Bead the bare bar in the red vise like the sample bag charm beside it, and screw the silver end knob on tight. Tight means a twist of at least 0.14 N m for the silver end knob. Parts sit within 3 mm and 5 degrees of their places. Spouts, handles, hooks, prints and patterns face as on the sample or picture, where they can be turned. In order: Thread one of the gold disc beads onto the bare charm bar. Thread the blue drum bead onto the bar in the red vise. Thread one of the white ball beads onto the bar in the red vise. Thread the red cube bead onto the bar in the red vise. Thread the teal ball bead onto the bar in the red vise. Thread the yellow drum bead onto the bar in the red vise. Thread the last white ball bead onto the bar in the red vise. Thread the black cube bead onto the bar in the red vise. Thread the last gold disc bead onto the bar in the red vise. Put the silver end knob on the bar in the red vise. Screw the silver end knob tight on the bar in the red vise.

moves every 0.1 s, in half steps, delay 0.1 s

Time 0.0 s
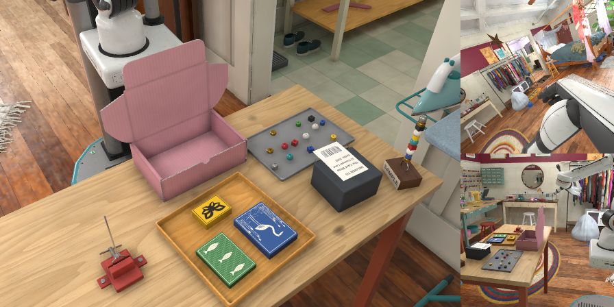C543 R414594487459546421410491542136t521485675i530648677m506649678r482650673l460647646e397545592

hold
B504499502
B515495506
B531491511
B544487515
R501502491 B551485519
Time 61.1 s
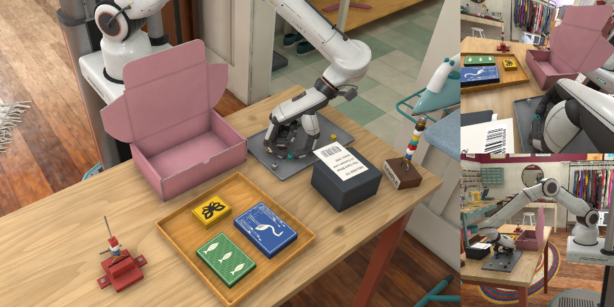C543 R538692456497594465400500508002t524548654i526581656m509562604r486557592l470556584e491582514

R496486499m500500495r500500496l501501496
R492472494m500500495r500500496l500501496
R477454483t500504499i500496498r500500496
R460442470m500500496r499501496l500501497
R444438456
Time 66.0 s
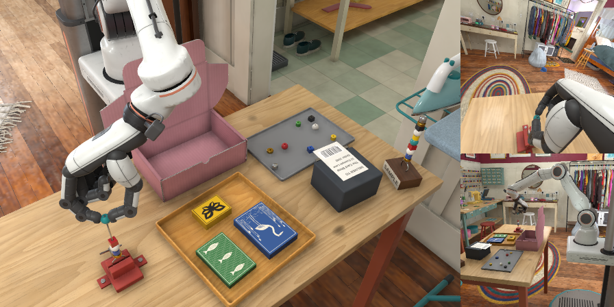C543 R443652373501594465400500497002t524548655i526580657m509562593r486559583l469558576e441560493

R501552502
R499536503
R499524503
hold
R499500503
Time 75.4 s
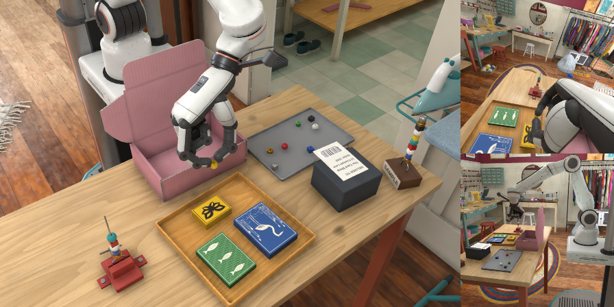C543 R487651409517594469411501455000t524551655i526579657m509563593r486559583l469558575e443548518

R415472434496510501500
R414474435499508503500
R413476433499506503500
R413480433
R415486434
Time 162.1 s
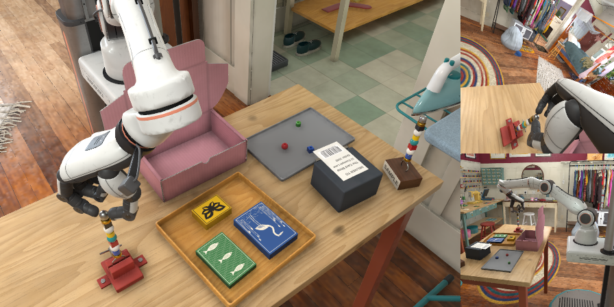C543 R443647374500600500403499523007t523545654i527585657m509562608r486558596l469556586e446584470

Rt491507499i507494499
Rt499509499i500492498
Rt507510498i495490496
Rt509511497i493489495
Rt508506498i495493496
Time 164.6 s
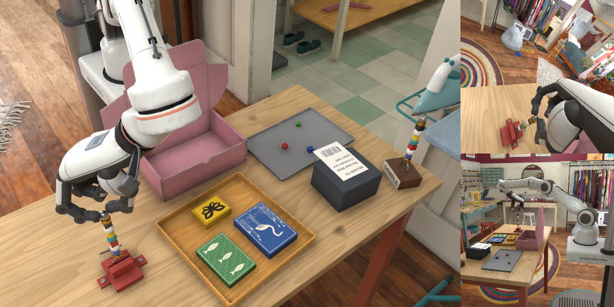C543 R443647374500600500403499523000t512555654i537576656m509563608r486558596l469556586e446584470

Rt509506497i495492495
Rt509506497i494493495
Rt510507496i494493495
Rt510508495i495492494
Rt510508495i496491494
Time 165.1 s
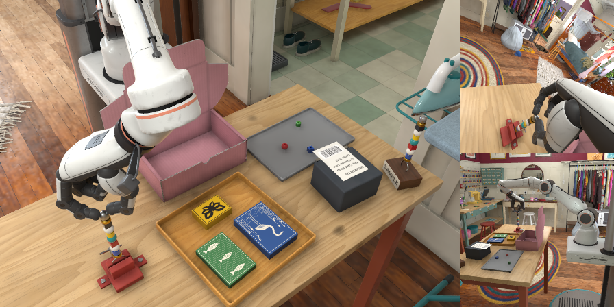C543 R443647374500600500403500523000t517552655i532579658m509563608r486558596l469556586e446584470

Rt509509495i497491495
hold
Rt504499499i499501500
Rt503496499i499504500
Rt502494500i499505500
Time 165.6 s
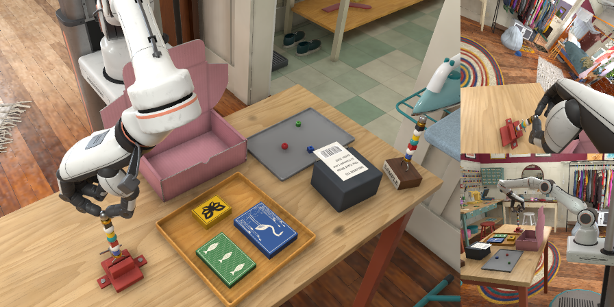C543 R443647375500600500403500523000t523550655i526580657m509563608r486558596l469556586e446584470

Rt497495500i501504499
Rt492499500i507501500
Rt487504500i511497500
Rt487507500i511494500
Rt493507500i506493500
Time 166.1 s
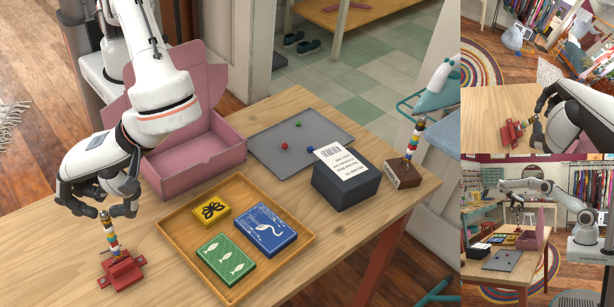C543 R443647374500600500403499523006t518546654i532584657m509563608r486558596l469556586e446584470

Rt501509499i499492498
Rt507510497i494490496
Rt509510497i494490495
Rt508505498i495493496
Rt509505498
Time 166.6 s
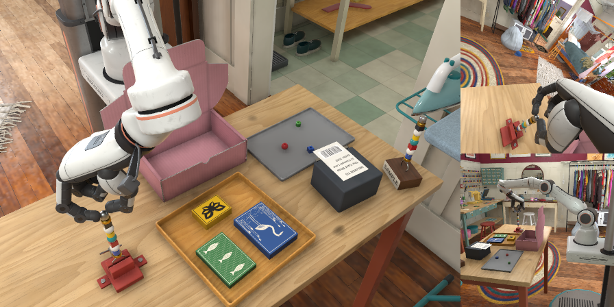C543 R443647374500600500403500523000t512556654i536576657m509563608r486558596l469556586e446584470

Rt510505497i495493495
Rt510506496i495493495
Rt511507495
Rt511508495i496492494
Ri497491495
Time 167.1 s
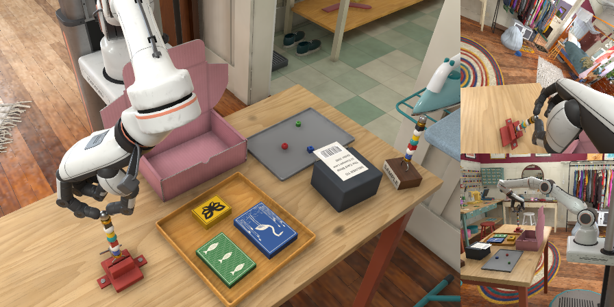C543 R443647375500600500403500523000t518552655i531579657m509563608r486558596l469556586e446584470

Rt509509495
hold
Rt504497499i499503500
Rt503494499i498506500
Rt501494500i500505500
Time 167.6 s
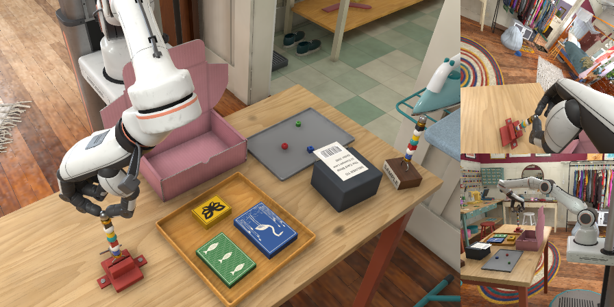C543 R443647375500600500403500523000t523550654i526580657m509563608r486558596l469556586e446584470

Rt494497500i505502500
Rt488502500i510498500
Rt486506500i512495500
Rt490507500i508494500
Rt499508500i502493499
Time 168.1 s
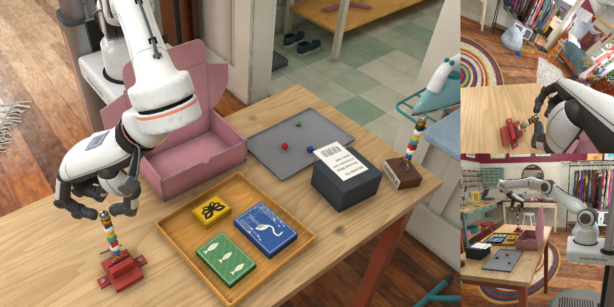C543 R443647374500600500403500523004t514548654i535583657m509562608r486558596l469556586e446584470

Rt506510498i496490497
Rt509511497i493489495
Rt508506498i495492496
Ri495493496
Rt509506497i495493495
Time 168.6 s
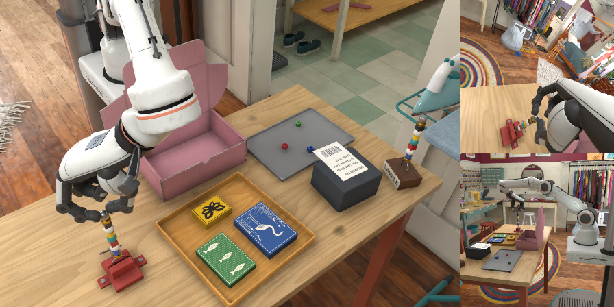C543 R443647374500600500403500523000t513555655i536576657m509562608r486558596l469556586e446584470

Rt510506496i494493495
Rt510507495i494493494
Rt510508495
Rt509509495i496492495
Rt509510495
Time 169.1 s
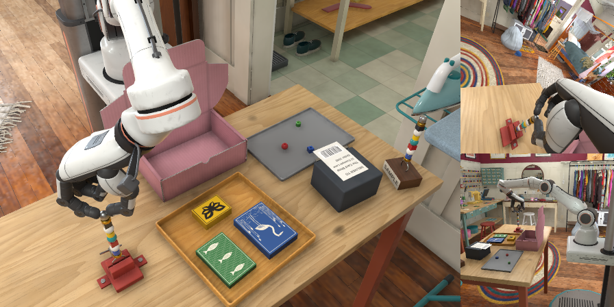C543 R443647374500600500403500523000t519551655i530579657m509563608r486558596l469556586e446584470

hold
Rt504498499i499502500
Rt503495499i499505500
Rt501494500i499505500
Rt496496500i503503500
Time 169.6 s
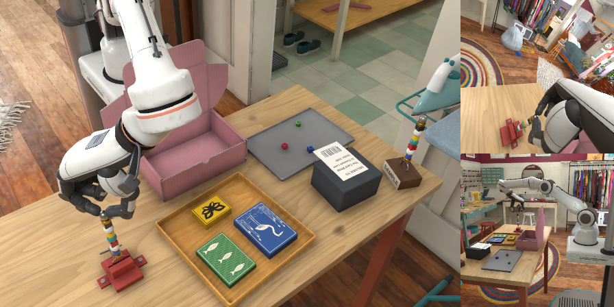C543 R443647374500600500403500523002t525549654i526582657m509563608r486558596l469556586e446584470

Rt490500500i508500500
Rt487505500i512496500
Rt488506500i511494500
Rt495507499i505493499
Rt503509498i498491497
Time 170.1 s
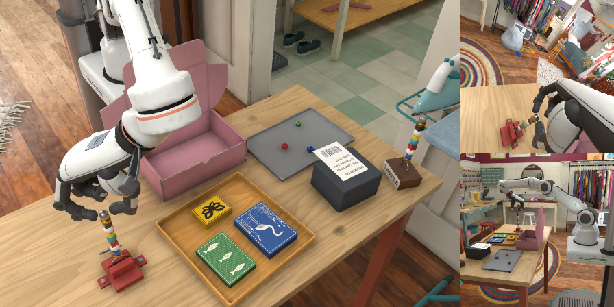C543 R443647374500600500403499523001t512549654i537581657m509563608r486558596l469556586e446584470

Rt508511498i493489496
Rt509508499
hold
Rt510506497i495493495
Rt511506496i495493494
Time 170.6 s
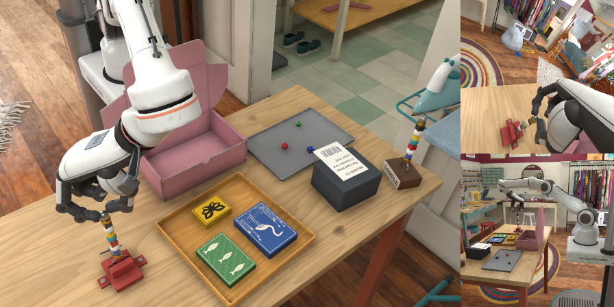C543 R443647374500600500403499523000t512555654i536576657m509563608r486558596l469556586e446584470

Rt512506496i494493494
Rt513506496i495493494
Rt513506496i495492495
Rt514507496i496492495
Rt515507496
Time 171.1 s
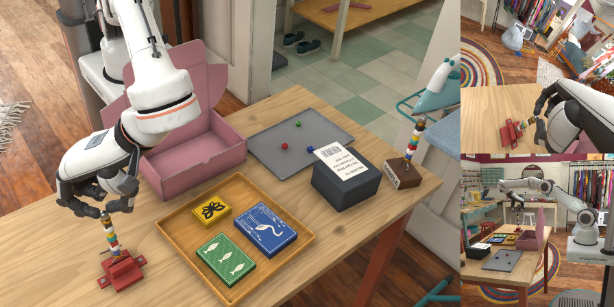C543 R443647374500600500403500523000t513554654i530579657m509562608r486558596l469556586e446584470

Rt512507497
Rt510502498i501497498
Rt509495499i499504500
Rt509492500i499507501
hold
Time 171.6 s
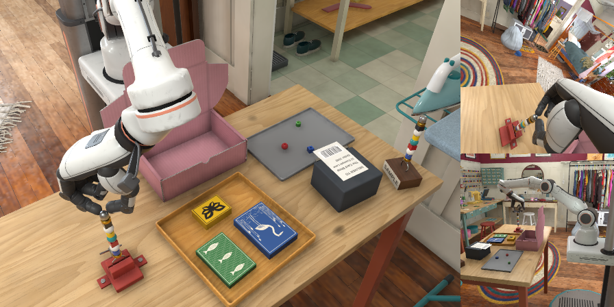C543 R443647375500600500403500523000t520551654i526580656m509562608r486558596l469556586e446584470

hold
Rt499498500i500501500
hold
Rt500501500
Rt500501501i499502500m500500498r500499499l500500499
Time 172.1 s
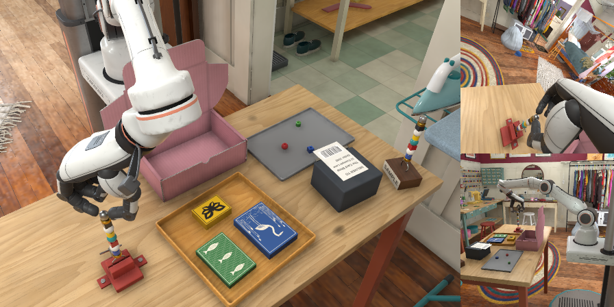C543 R443647374500600500403500523008t524545654i525585656m509563608r486558596l469556586e446584470

Rm499499498r500499498l501499499
Ri500502500
R499500503500494500500t500499500i500503500l501499499
R498502501499484498500
R498502501497464499500
R496498501498446501500
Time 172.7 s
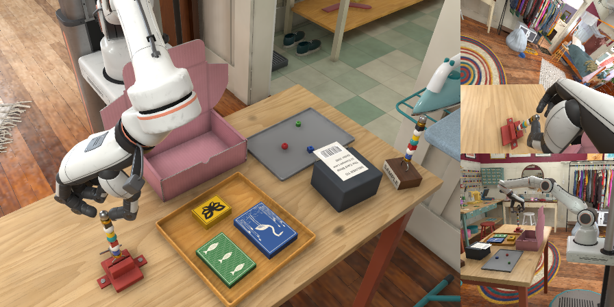C543 R443648374500600500401500514009t524545654i525589657m509562606r486557594l470555585e445582472

R499496503498434501500
R500496500499426498500
R500496500499420498500
R498496501497416499500
R498496501497414499500
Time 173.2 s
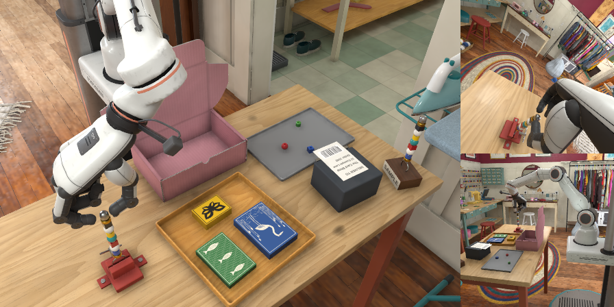C543 R442649374500600502414501449010t524545654i525589657m509562606r486557594l470555585e440563488

R500496500497414499500
R500496500497418497500
R500496500497428497500
R498494501497440497500
R497494499497452499500
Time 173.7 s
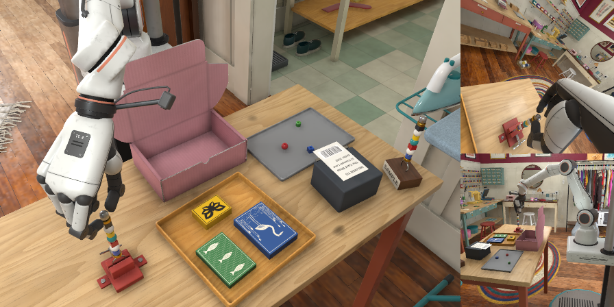C543 R443649373500600502471501404010t524544654i525589657m509562606r486557594l470555585e430553502

R497494499497464499500
R498496501497478497500
hold
hold
hold
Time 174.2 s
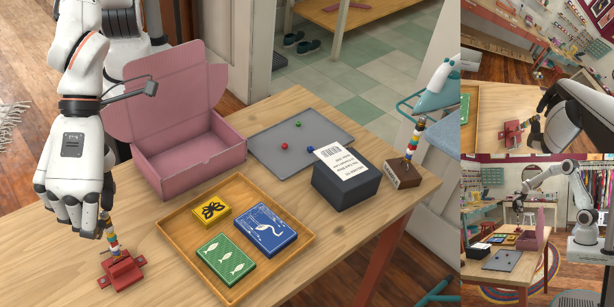C543 R443648373500600500494500400010t524544654i525589657m509562606r486557594l470555585e427551503

R498500501500500500500t500506500i500495500
hold
R499500503i500495500
Rt500498500i501495500
Ri501495500
Ri501495500
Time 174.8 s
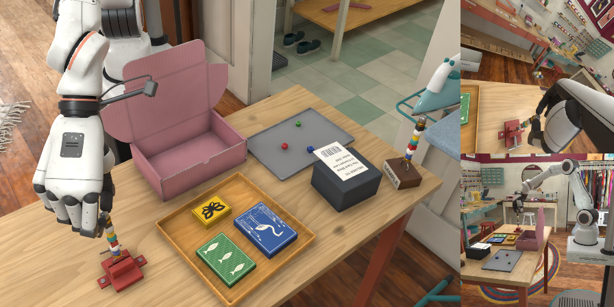C543 R442649373500600500494500400003t524548655i525584657m509561606r486557594l470555585e427551503

Rt500501500i500499499
Rt501509497i501493496m500501498r500500498l500500498
Rt502516493i502486492m500499495r500500496l501500496
Rt502521490i503481489m500499495r500500496
Rt502519491m500500495r500500496l501501496
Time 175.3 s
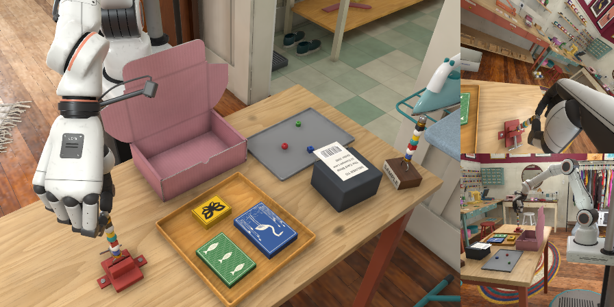C543 R442649373500600500494500400001t525549654i526580656m509561602r486557591l470555582e427552503

R499496503500502500500t502520491i502481489m500500495r500500496l501501496
R499496503500516500500i497483490m501500496r500500496
R499494503500530500500t503519491m501500496r500501496l500501497
R494496502500536500500m500500496r499501496l500501497
R491496505500538500500t507519491m500500496r499501496l500501497
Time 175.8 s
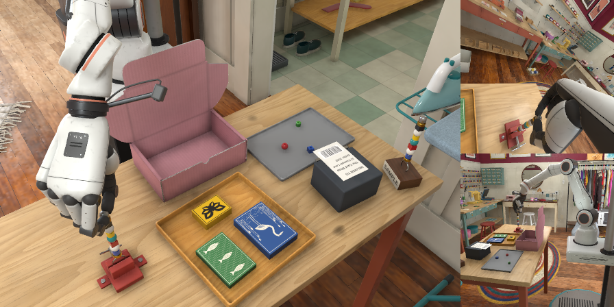C543 R443649373501600500480500402000t521550654i526579657m510561596r486557585l470557577e428552503

R491496505501538502500m500500496r499501496l500501497
R489496506501538502500
R492496507500540500500i504482488m500502498r500502498l500501498
R490496508502540499500
R490496508502540499500
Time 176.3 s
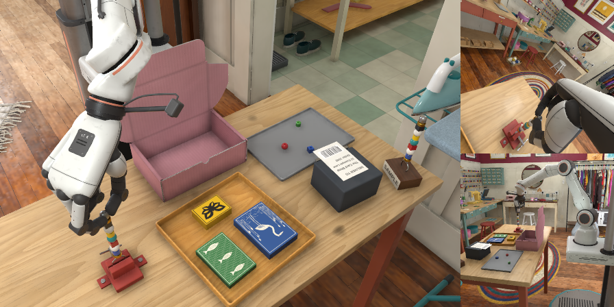C543 R444649373501600499448500415000t523550654i526579657m509562590r486559581l469559573e432553501

R490496508501538502500m500501499r499502499
R491496510501530502500
R491496510502520499500
R489496510502514499500
R489494510502514499500
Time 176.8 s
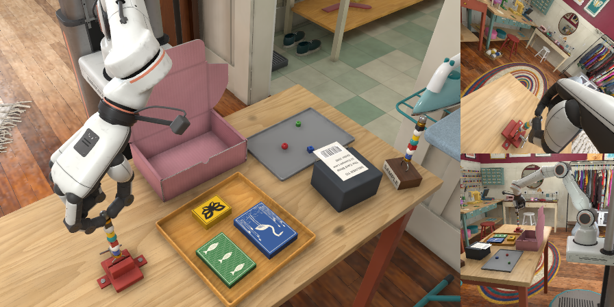C543 R444649373500600499428500431000t525551654i527579657m509564589r485561580l469559573e436556496

R489494512502516499500
R489494512499514498500
R489494512499514498500
R489494512500516500500
R489494512502516499500
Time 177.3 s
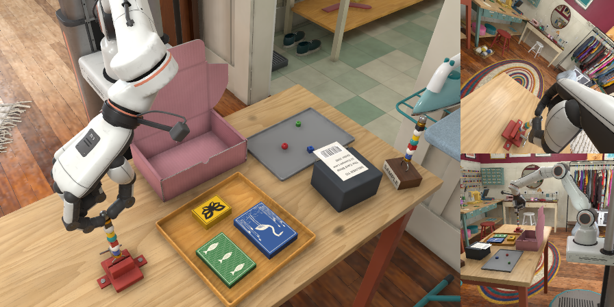C543 R444649372500600499421500439000t524551654i527579657m509564589r485561580l469559573e437558494

R490494514502514499500
R490494514499514498500
R490494514499516498500
R490494514502516499500
R490494514502514499500
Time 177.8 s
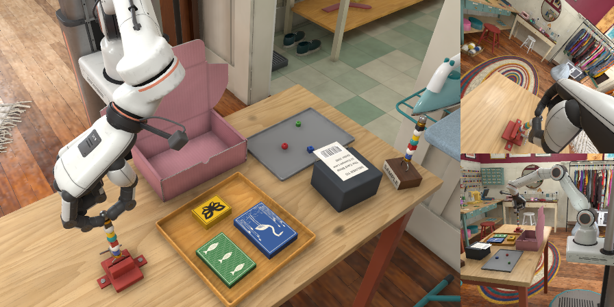C543 R444649372500600500414500449000t525552654i527578657m509564589r485561580l469559573e439560491

R491494516499514498500
R491494516499516498500t503520490i504480488r500501499
R491494516500516500500
R493494517500516500500
R495494517499524498500
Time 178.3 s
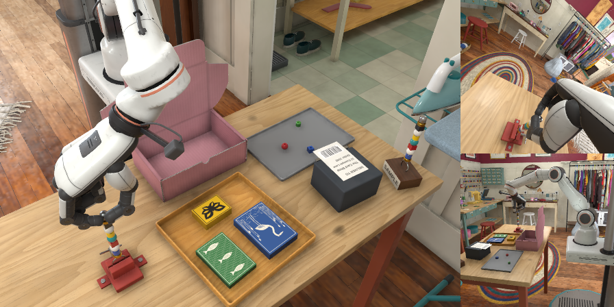C543 R443649372499600500408499460000t531555653i526577657m509564589r486561580l469559572e440563488

R497494516499534498500
R497494516499538498500
R499494515499538498500
R499494515499538498500
R502496516499540498500
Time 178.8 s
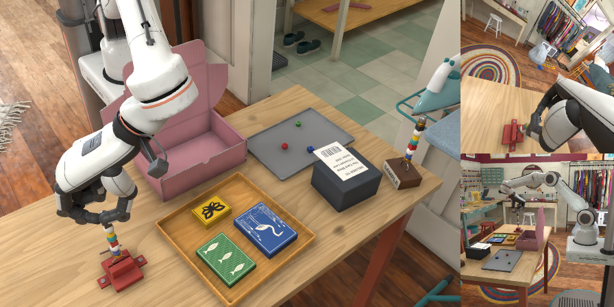C543 R442648372500600500401500490000t533560650i526577658m509564589r486561580l469559572e443570480

R503498516499540498500
R504498518500538500500
R506498517500538500500
R506498517501536497500
R508498516501522497500
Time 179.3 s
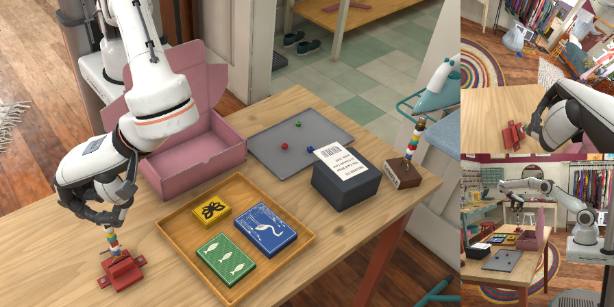C543 R442648372499600499403500525000t533560650i526576658m509564589r486561580l469559572e445584470

hold
Rt495514494i505480486
hold
Rt497513495i504481487
Rt496507497i503488490m500500503r500499502l501499502
R510496518t493494502i500503496m500500506r500496505l501499505
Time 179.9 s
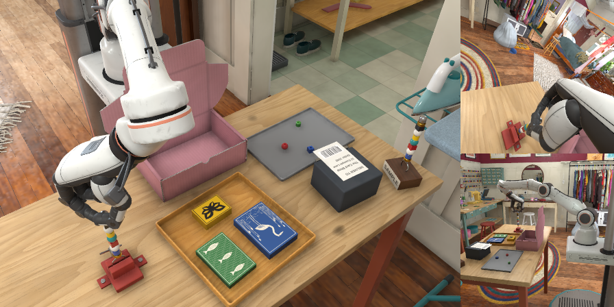C543 R442648373500600500405500531000t533560651i527575658m509564589r486561580l469559572e445589467

Rt491485504i498513498m499500511r500497511l502496508
R511498513t491483505i498514499r500498507l501498509
Rt490482506i498512502m500500505
Rt488483505i499504501m500500503r500500503l500500504
Rt488486504m500500503r500500503
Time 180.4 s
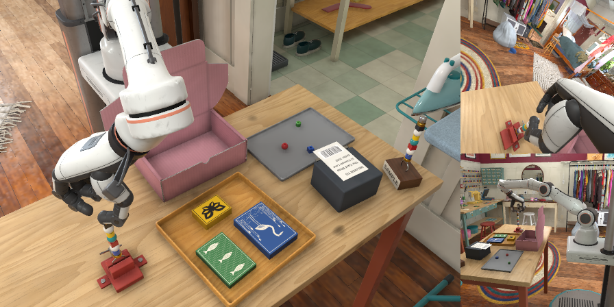C543 R442647374500600500405500532009t531546654i525590656m509563600r486558589l470556583e445589467

Rt494497500r500500503
Rt501505499i500499500m500500502r500500503
Rt503507498m500499502
hold
Rm500499502
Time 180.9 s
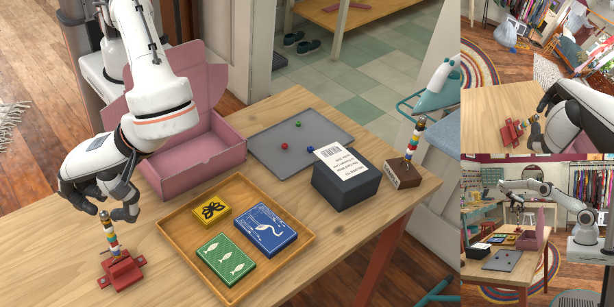C543 R443648374500600500405500531012t523543655i525590657m509562604r486557594l470555584e446588468

R498498501
hold
hold
hold
R499498503500490500500
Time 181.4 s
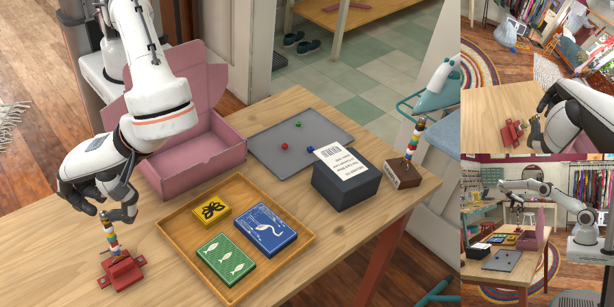C543 R443648374500600500405500531010t524544654i525590657m509561605r486557594l470555584e446589467

R498498501500478500500
R498496501498462501500
R498496501498446501500
R499494503497434499500
R499496503497430499500
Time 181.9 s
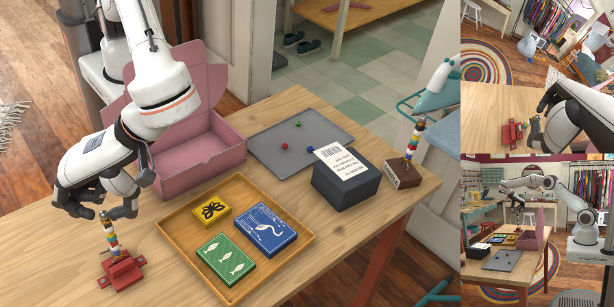C543 R443648374500600501400500498010t524544654i525589657m509561605r486557594l470555584e444576475

R498496501497424499500
R498496501498420501500
R496496501498420501500
R498496501497426499500
R498496501497444499500
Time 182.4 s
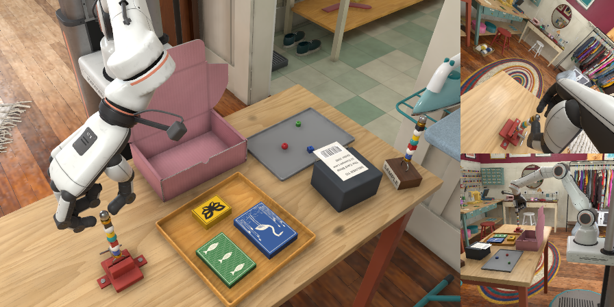C543 R442649374500600501426500432010t524544654i525589657m509561605r486557594l470555584e437558493

R498496501497464499500
R498496501497480499500
hold
hold
hold
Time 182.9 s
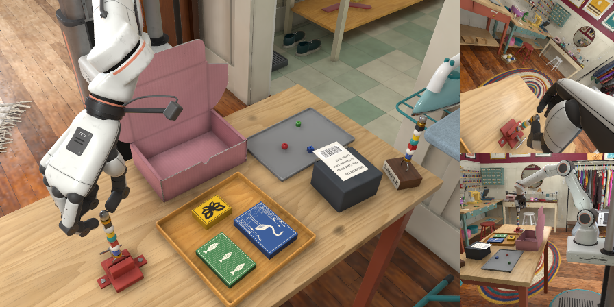C543 R442648373500600500445500417010t524544654i525589657m509561605r486557594l470555584e433554500

Rt500502500i500496500
R501500502t500503500i501495500
Rt500504500i501495500
R499500503500498500500i501494499
Rt500498500i500495500
Ri500495500
